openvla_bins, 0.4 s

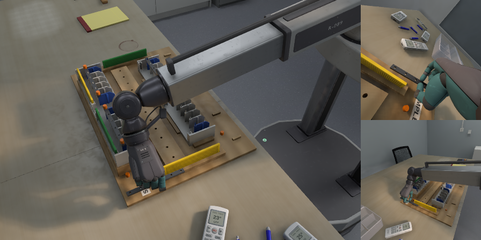R -67 169 849, 2 68 73, 42 66 -62, 0, tips 18 37 104, 19 58 104, 7 33 74, -8 29 67, -17 31 59. Base. Camera 774, -1 -69 -73

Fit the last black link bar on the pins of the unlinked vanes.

128 126 125 128 128 128 0 128 129 127 128 128 128 128 128 128 128 128 127 128 128 128 128 128 128
